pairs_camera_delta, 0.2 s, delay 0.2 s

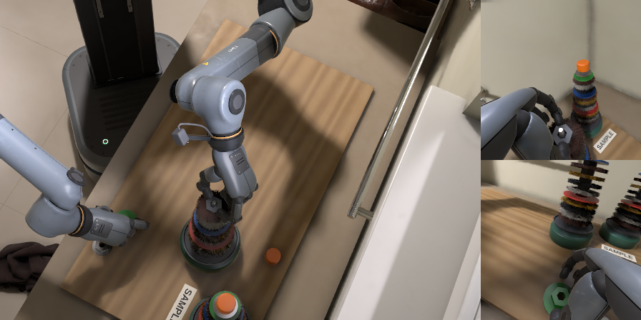R -258 131 1482, 5 -1 100, 91 41 -4, 29, tips 18 15 108, 27 77 109, 6 44 75, -13 41 67. L -46 86 1243, -39 57 73, -70 -70 17, 13, tips 18 -24 108, 25 -63 109, 6 -44 65, -13 -42 58. Base. Camera 1463, 7 -38 -92

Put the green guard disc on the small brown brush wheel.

R: position x=+0 y=+1 z=+0 rotation rx=+0.0 ry=+0.0 rz=+0.0 grip=-1 thumb thumb_x=+0 thumb_y=+0 thumb_z=+0 index index_x=+0 index_y=+0 index_z=+0 middle middle_x=+0 middle_y=+1 middle_z=-1 ring ring_x=+0 ring_y=+0 ring_z=-1 | L: position x=-1 y=+9 z=+21 rotation rx=+0.0 ry=+0.0 rz=+0.0 grip=-13 thumb thumb_x=+1 thumb_y=-3 thumb_z=-1 index index_x=+0 index_y=+4 index_z=-2 middle middle_x=+0 middle_y=+0 middle_z=+0 ring ring_x=+0 ring_y=+0 ring_z=+0 | base forward=+0 left=+0 turn_left=+0.0
